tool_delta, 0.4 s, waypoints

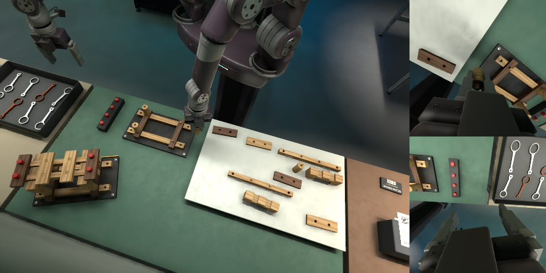R -490 595 629, 0 100 0, -100 0 4, 94. L 8 733 432, 1 100 -1, -99 0 -14, 25. Base. Camera 819, 5 88 47, 100 -5 0

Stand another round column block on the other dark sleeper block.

R500500500 L438552514499498492492 B500500500
